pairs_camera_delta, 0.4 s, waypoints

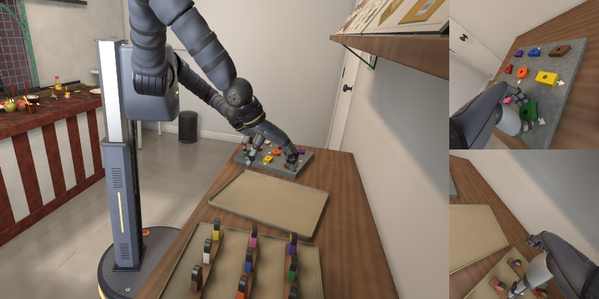R 125 39 792, -5 92 39, 100 3 7, 96, tips 15 -12 123, 21 106 124, 4 106 125, -13 107 122, -28 104 102. L 126 9 1420, -6 92 39, -90 12 -42, 29, tips 15 -23 124, 24 -67 125, 6 -67 125, -10 -42 56, -22 -42 51. Base. Camera 597, 5 -92 -39

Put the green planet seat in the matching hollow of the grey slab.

R: position x=+0 y=+0 z=+0 | L: position x=+0 y=+7 z=+3 rotation rx=+0.0 ry=+0.0 rz=-0.1 grip=-15 thumb thumb_x=+3 thumb_y=-33 thumb_z=-12 index index_x=-2 index_y=+18 index_z=-6 middle middle_x=-1 middle_y=+17 middle_z=-7 ring ring_x=+0 ring_y=+0 ring_z=+0 little little_x=+1 little_y=+1 little_z=+1 | base forward=+0 left=+0 turn_left=+0.0
